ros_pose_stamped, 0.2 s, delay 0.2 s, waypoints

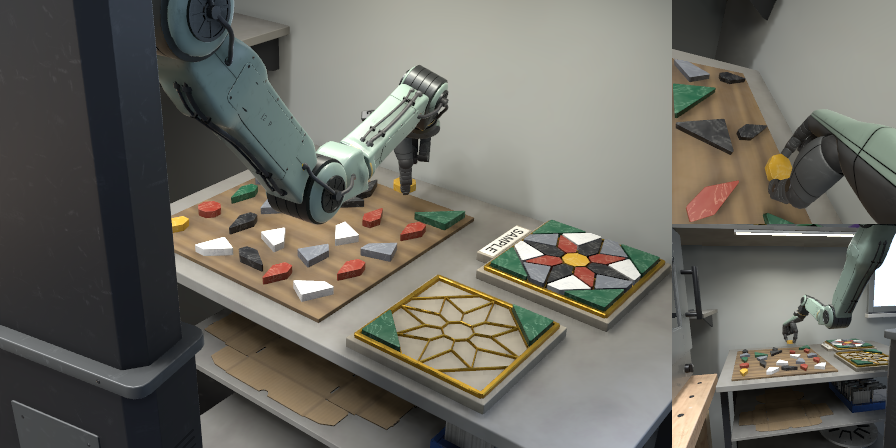R 767 -4 72, 0 0 -100, 90 44 0, 23, tips 19 27 148, 20 85 150, 8 52 77, -14 50 69. Base. Camera -711 -634 821, 78 41 -47, 47 -88 1
pose: {position: {x: 0.7670, y: -0.0035, z: 0.0718}, orientation: {x: 0.531, y: 0.847, z: 0.001, w: 0.002}}
gripper: {position: 0.0230}
thumb: {thumb_x: 0.0191, thumb_y: 0.0266, thumb_z: 0.1484}
index: {index_x: 0.0196, index_y: 0.0851, index_z: 0.1497}
middle: {middle_x: 0.0083, middle_y: 0.0525, middle_z: 0.0767}
ring: {ring_x: -0.0137, ring_y: 0.0504, ring_z: 0.0692}
base: {forward: 0.0000, left: 0.0000, turn_left: 0.000}

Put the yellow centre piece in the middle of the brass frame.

pose: {position: {x: 0.7372, y: -0.0240, z: 0.0867}, orientation: {x: 0.578, y: 0.816, z: 0.000, w: 0.002}}
gripper: {position: 0.0092}
thumb: {thumb_x: 0.0197, thumb_y: 0.0373, thumb_z: 0.1465}
index: {index_x: 0.0207, index_y: 0.0753, index_z: 0.1479}
middle: {middle_x: 0.0083, middle_y: 0.0545, middle_z: 0.0760}
ring: {ring_x: -0.0137, ring_y: 0.0513, ring_z: 0.0674}
base: {forward: 0.0001, left: 0.0000, turn_left: 0.000}
